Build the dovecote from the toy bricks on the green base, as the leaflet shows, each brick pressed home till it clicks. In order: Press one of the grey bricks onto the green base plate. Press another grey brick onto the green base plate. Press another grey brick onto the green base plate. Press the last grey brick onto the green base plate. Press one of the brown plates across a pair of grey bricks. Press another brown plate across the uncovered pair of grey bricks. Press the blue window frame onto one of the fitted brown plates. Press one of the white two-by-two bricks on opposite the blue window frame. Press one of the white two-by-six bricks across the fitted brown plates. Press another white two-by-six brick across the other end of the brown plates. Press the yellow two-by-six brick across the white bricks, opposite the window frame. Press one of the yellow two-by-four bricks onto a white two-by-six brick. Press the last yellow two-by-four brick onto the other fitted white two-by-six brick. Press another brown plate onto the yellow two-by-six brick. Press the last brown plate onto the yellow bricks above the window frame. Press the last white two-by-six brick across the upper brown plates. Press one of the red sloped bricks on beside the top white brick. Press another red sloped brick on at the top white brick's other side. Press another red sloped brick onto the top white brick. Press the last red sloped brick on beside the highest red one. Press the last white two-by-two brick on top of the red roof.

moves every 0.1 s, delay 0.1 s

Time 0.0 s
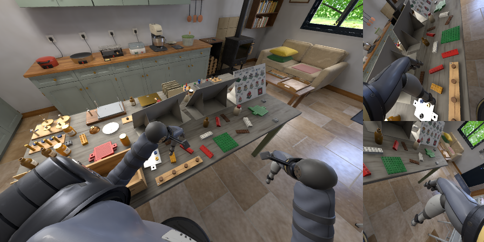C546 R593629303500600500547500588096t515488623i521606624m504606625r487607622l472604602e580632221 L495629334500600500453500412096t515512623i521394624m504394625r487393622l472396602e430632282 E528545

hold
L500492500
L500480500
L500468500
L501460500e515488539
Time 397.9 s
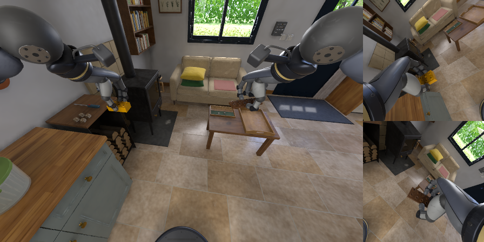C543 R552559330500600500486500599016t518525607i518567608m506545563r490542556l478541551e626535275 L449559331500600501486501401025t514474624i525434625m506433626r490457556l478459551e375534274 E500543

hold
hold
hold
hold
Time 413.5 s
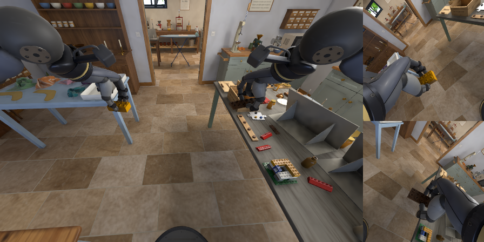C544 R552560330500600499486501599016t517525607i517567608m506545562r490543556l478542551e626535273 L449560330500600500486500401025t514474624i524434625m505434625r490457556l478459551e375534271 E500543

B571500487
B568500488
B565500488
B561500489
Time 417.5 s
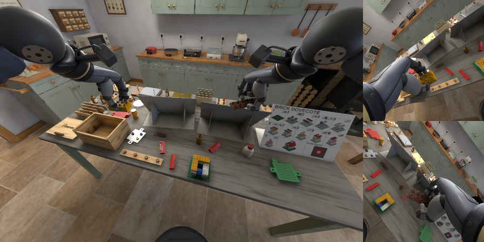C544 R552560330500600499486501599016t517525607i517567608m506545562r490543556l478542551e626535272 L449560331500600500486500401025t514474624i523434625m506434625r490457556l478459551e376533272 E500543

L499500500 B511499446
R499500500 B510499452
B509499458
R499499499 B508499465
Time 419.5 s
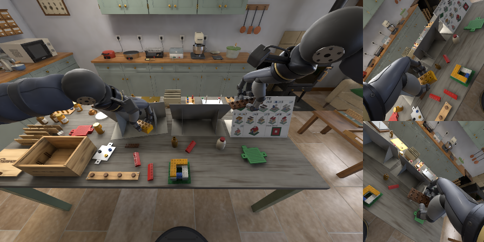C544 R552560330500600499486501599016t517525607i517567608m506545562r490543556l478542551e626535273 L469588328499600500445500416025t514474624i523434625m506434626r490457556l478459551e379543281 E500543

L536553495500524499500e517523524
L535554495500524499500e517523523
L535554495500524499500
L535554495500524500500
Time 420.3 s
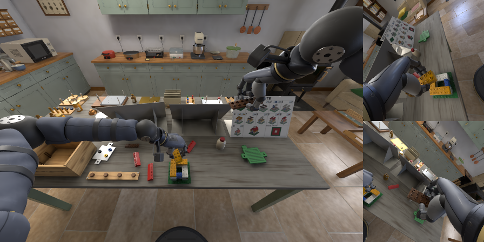C544 R552560330500600500486501599016t517525607i517567608m506545562r490543556l478542551e626535273 L499634324500600499404499473025t514474624i523434625m506434626r490457556l478459551e400565302 E500543

L525551497501521500500
L516543499500515500500
L508533499500510500500
L502518499
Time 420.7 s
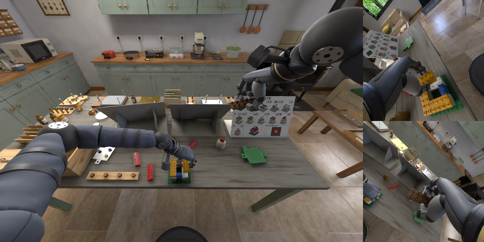C544 R552560330500600499486501599016t517525607i517567608m506545562r490543556l478542551e626535273 L506651323499600499400499495025t514474624i523434625m506434626r490457556l478459551e410573306 E500543

hold
hold
hold
L499506500
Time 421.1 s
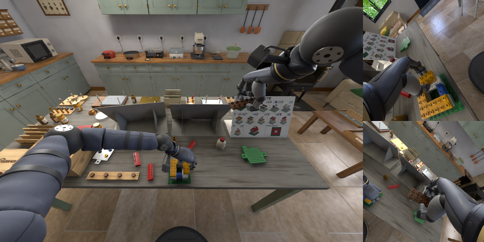C544 R552560330500600500486501599016t517525607i517567608m506545562r490543556l478542551e626535273 L506654323500600500400500497025t514474624i523434625m506434626r490457556l478459551e412576306 E500543

L498513499500501500500e501505499
L497516499e502506499
L497514501
Rt500509496i502490496 L498511501
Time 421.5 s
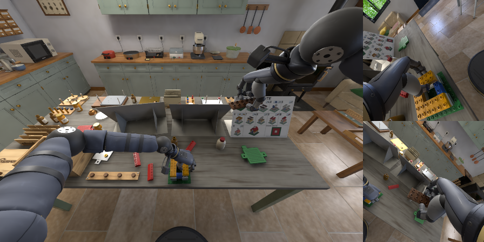C544 R552560330500600499486501599016t517525607i517567608m506545562r490543556l478542551e626535273 L505660323500600500400500498025t514474624i523434625m506434626r490457556l478459551e412579305 E500543

L499507501
hold
hold
L500502500
hold
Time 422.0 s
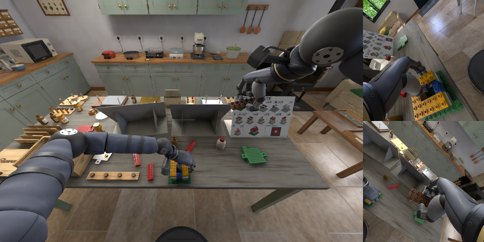C544 R552560330500600500486501599016t517525607i518567608m506545562r490543556l478542551e626535273 L505662323500600500400500498025t514474624i523434625m506434625r490457556l478459551e412580305 E500543

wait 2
L500501500500501500500
hold
L500502500
L500505500
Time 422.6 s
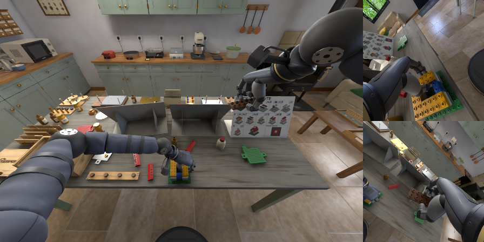C544 R552560330500600499486501599016t517525607i518567608m506545562r490543556l478542551e626535273 L505662323500600500400500499025t514474624i523434625m506434625r490457556l478459551e412580305 E500543

L500508500
L500511500
L500513500
L500516500t505464486i498515495m500516493
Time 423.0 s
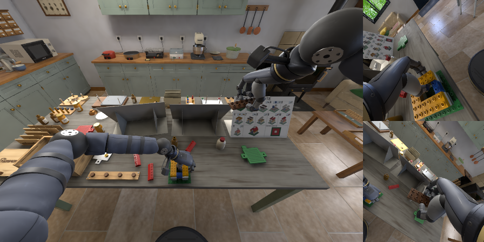C543 R552560330500600500486500599016t517525607i518567608m506545562r490543556l478542551e626535274 L506662324500600501400500498025t514475624i523435624m506435625r490457556l478459551e413581306 E500543

L499518500
hold
hold
L499507499
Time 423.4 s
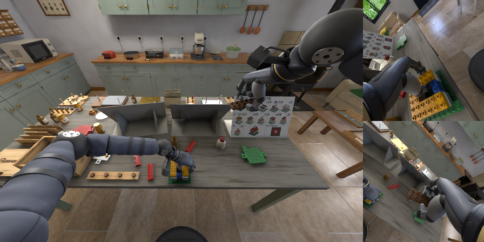C543 R552560330500600500486500599016t517525607i518567608m506545562r490543556l478542551e626535273 L506664324500600501400500499025t515475624i523435624m507435624r490457556l478459551e413582305 E500543

L499504499
L499501499
L499498499
L500497499
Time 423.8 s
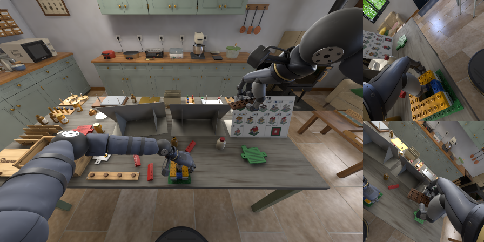C544 R552560330500600499486501599016t517525607i518567608m506545562r490543556l478542551e626535273 L505664323500600500400500499025t515475624i523435624m507435624r490457556l478459551e413582304 E500543

hold
hold
hold
hold
Lt502472491i499512497m499512495
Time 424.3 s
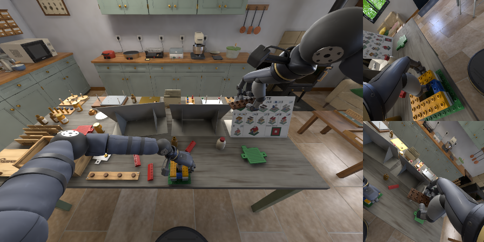C544 R552560330500600499486501599016t517525607i518567608m506545562r490543556l478542551e626535273 L505663323500600500400500499025t515475624i523434625m507435625r490457556l478459551e413582304 E500543

L499499500t501490498i500504499m499504499
Lt500501500i500499500m500499500
L500499500t500502500i500498500m500498500
L500498500t500503500i500497500m500497500
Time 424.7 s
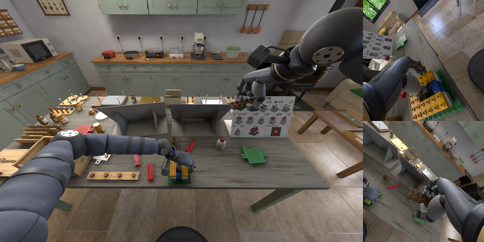C544 R552560330500600499486501599016t517525607i518567608m506545562r490543556l478542551e626535273 L505663323500600500400500499030t515478625i523433625m507433625r490457556l478459551e413582304 E500543

L500495500500499500500t500500499i500499500m500499500
L498484500500497500500t500505499i500494500m500495500r500501501l500501501e495487502
Rt501509496 L495471500500494500500t500505500i500493500m500493500r500501504l501503503
L488459501500488500500t500504500i500495500l500501504
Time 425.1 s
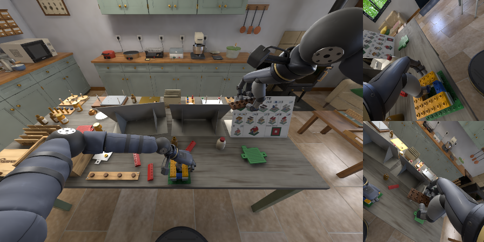C544 R552560330500600499486501599016t517525607i518567608m506545562r490543556l478542551e626535273 L504656323500600500400500494039t515482624i523427625m507428625r490458558l478460552e410577305 E500543

R498502500 L481453502500483500500i500498500r500501507l500501503
R489515501 L475449503500480500500i500499500l500499504
R478532502500501500500 L473448503499479500500t500499500m499499500r500501505
R470545503500502501500 L472448504499478500500r500500502l500500503e469473482
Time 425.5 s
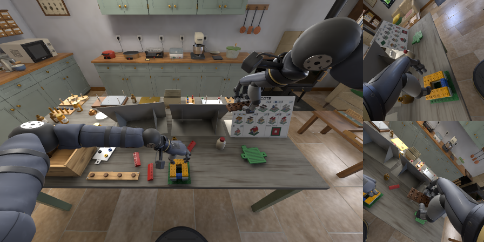C544 R549565330500600499486501599016t518525607i518567608m506545562r490543556l478542551e625535274 L496638324500600501404500471043t515483624i523425625m507425625r490459564l478460556e400569302 E500543

R466552504500502501500 L471448505500478500500r500500501e473472481
R465555504500502501500 L470448504500479500500e474473479
R465556504501502501500 L470449503499479500500l501500501e476474478
R465556503501502501500 L470450503499479501500
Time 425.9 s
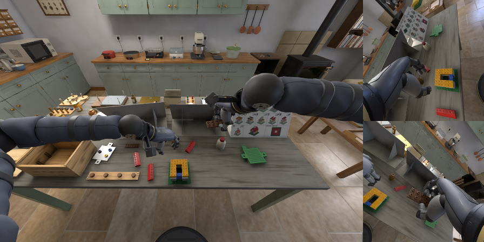C544 R533590332499600499490500599016t518525607i518567608m506545562r490543556l478542551e615541289 L482612326501600501421501439043t515482624i523424625m506424625r490460566l478461558e385554290 E500543

R465555503500502501500e469522533 L469449504499479501500
R466556504500502502500e467525530 L469449504499479500500
R466556504e466529527 L469449504499479500500
R467556504501502501500e464533525 L469449504500479501500
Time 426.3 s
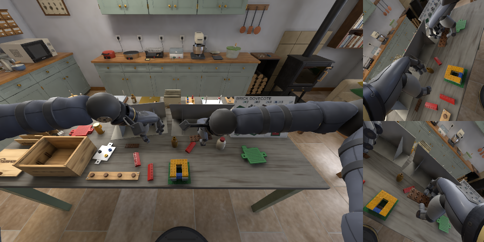C544 R518614334497600499492501600016t518525607i518567608m506545562r490543556l478542551e601552302 L469590327501600500444501417043t515482624i523424625m506424625r490460566l479460559e378545280 E500543

R467556504501502501500e464537520 L469449504500478501500
R468557504500502501500e464537516 L469449504499478500500
R469557504500502501500e465539511 L470451504499480500500
R473556504501502501500e466538507 L473457503499482501500
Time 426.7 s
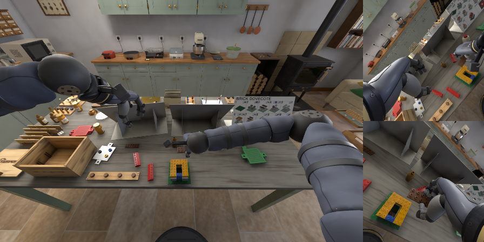C544 R504638335496600499495501600016t518525607i518567608m506545562r490543556l478542551e585568310 L455569329501600501473501404043t515482624i523424625m506424625r490460566l479460559e375537273 E500543

R477553503501502501500e469534503 L478464503499485501500
R485545502501502501500 L488479502499492500500
R492533502
R498518502 L501500500500500501500
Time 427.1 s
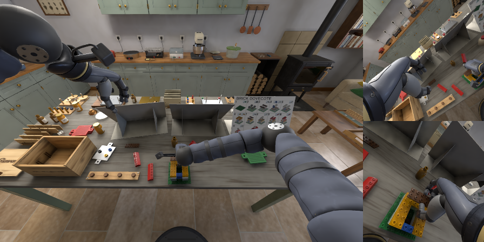C544 R496657336495600500497500600016t518525607i518567608m506545562r490543556l478542551e576580310 L449559330501600500486500401043t515482624i523424625m506424625r490460566l479460559e375534272 E500543

R500506501 L501500500
hold
hold
hold
hold
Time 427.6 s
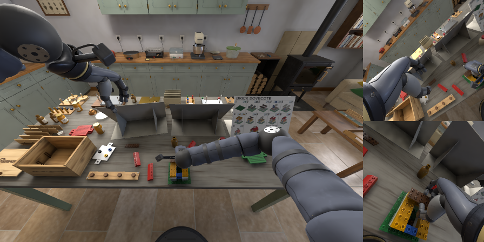C544 R496659336495600500497500600016t518525607i518567608m506545562r490543556l478542551e575582309 L449559330500600500486500401043t515482624i523424625m506424625r490460566l479460559e376534272 E500543

R501499501
hold
R501500500
hold
hold
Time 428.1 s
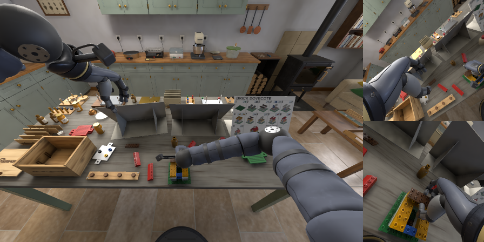C544 R496659336495600500497500600016t518525607i518567608m506545562r490543556l478542551e575582309 L449559330500600500486500401043t515482624i523424625m506424625r490460566l479460559e376534272 E500543

hold
R501502499500500503500
R502505498501499506500
R502506497501498507500
R502506497501498506500
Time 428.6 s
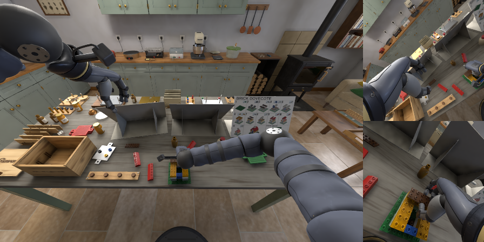C544 R497660336490599501496499600016t518525607i518567608m506545562r490543556l478542551e579584308 L449559330500600500486500401043t515482624i523424625m506424625r490460566l479460559e376534272 E500543

R501505498500499504500
R500505499500500502500
hold
R500502500
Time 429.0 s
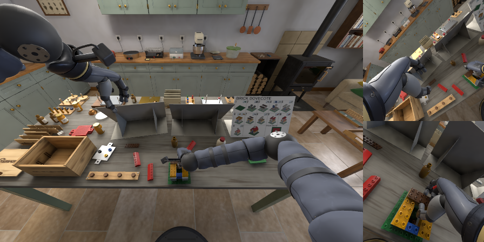C544 R497662335484599501495498600016t518525607i518567608m506545562r490543556l478542551e581585307 L449559330500600500486500401043t515482624i523424625m506424625r490460566l479460559e375534272 E500543

hold
hold
R500505500e497499501
R500508500
R500508500
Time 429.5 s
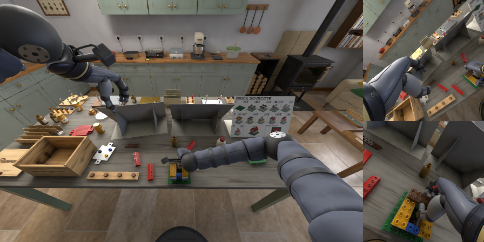C543 R496663336484599502495498600016t518525606i518567608m506545562r490543556l478542551e580585307 L449559330500600500486500401043t515482624i523424625m506424625r490460566l479460559e375534272 E500543

hold
R500503500
R501501500
R501500500
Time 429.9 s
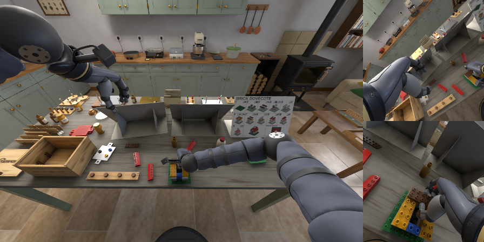C544 R496664335484599501495498600015t518526606i518566607m506545562r490543556l478542551e580585307 L449560330500600500486500401043t515482624i523424625m506424625r490460566l479460559e375534272 E500543

R500500500
R500500500
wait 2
R500499500t500504499i501495499
R500498500t500500499i500499500
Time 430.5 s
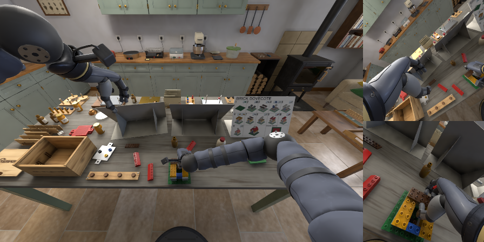C544 R497663335484599501495498600015t518526606i518567607m506545562r490543556l478542551e580585307 L449559330500600500486500401043t515482624i523424625m506424625r490460566l479460559e375534272 E500543

Rt500498500i500501500
Rt500497499i500502499
R500498500t499496500i499503499
R500496500t499494500i499506500m500499503r500499502l500499501
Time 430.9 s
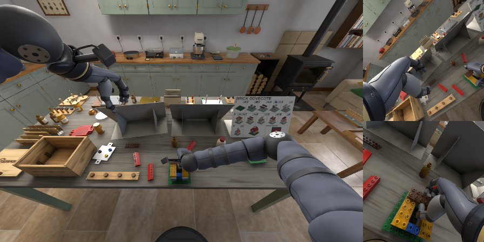C544 R497663335484599501495498600019t518523606i518569607m506545562r490543556l478542551e580585307 L449559330500600500486500401043t515482624i523424625m506424625r490460566l479460559e375534272 E500543

R500495500t499496500m500499507r500497503l501497503
R501495500t500505500i500496500m500499511r500498510l501497509
R502495501t500504500i500495500
R502496502i500495500m500500505
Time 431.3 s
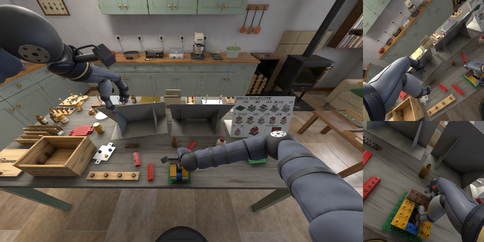C544 R497661335484599501495498600020t517522606i517571608m506543571r490540563l479539557e581584307 L449559330500600500486500401043t515482624i523424625m506424625r490460566l479460559e376534272 E500543

Rt500503500i500495500
hold
Ri501495500
Rt501503500i501495500
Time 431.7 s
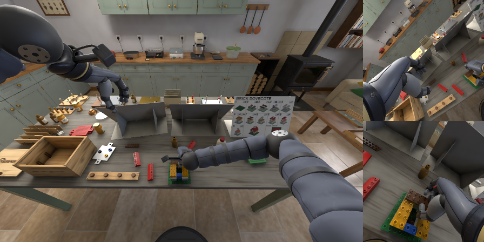C544 R497660336484599501495498600014t517525606i517566608m506543574r490540566l479539560e581583307 L449559330500600500486500401043t515482624i523424625m506424625r490460566l479460559e375534272 E500543

Rt501503500i501495500
Rt500504500i500495500
R500503500t500504500i500495500
R500507500t500504500i500495500
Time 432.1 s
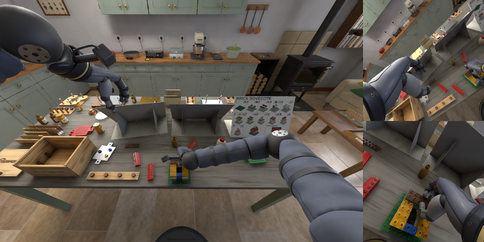C544 R497660336484599501495498600007t517529607i518559608m506543574r490540566l479539560e581584307 L449559330500600500486500401043t515482624i523424625m506424625r490460566l479460559e375534272 E500543

R500510500t500504500i500495501
R501513499t500503500i500496501
R501516498t500503501i500497501
R501520498t500504501i500497501e495508499
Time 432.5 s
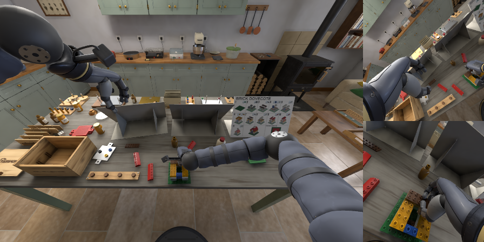C543 R497661337484599502495497600000t518534605i519554606m506543574r490540566l479539560e581585307 L449559330500600500486500401043t515482624i523424625m506424625r490460566l479460559e375534273 E500543

R501522499t500503502
R501523498t500503502
R501523497
R501521496t499501503
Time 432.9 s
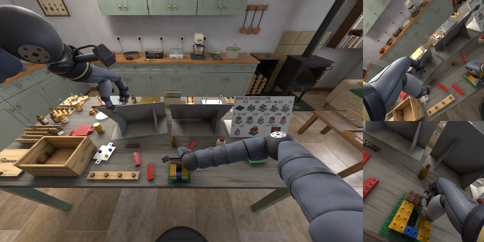C543 R496662338483598503495496600000t518538603i520550603m506543574r490540566l479539560e581585308 L449559330500600500486500401043t515482624i523424625m506424625r490460566l479460559e375534273 E500543

R501516496t499501504
R501511496i499505505
R501505496t499499502i499502503
R501501497t501506498i501495499m500500498r500500497l500501498
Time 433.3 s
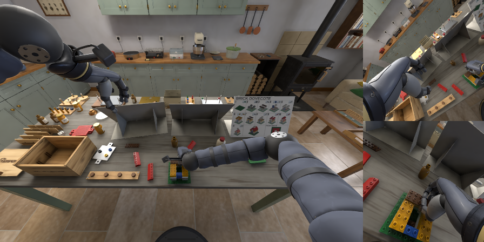C543 R497662337483599502495497600000t518540604i520552605m506543574r490540566l479539560e581585307 L449559330500600500486500401043t515482624i523424625m506424625r490460566l479460559e375534272 E500543

R501500498t502513493i503488494m500500497l501500497
Rt502516490i503485491m500500497r500500497l501500497
Rt502516490i503485491m500500497r500500497l501500497
R500501499i503485490m500500497r500500497
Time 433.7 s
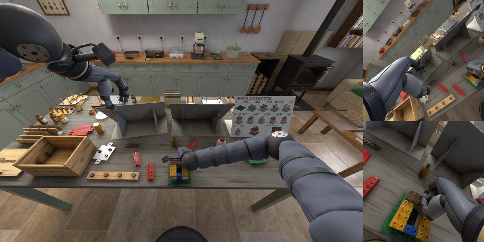C544 R497661336484599501495498600000t518541605i519551606m506543571r490540563l479539557e582584307 L449559330500600500486500401043t515482624i523424625m506424625r490460566l479460559e376533272 E500543

Rt502517489m500500497r500500497l500500498
Ri504484489m500500497r500500497l500500498
R500500500m500500497l500501498 L500500500
Rt503517489m500500497r500501497l500501498
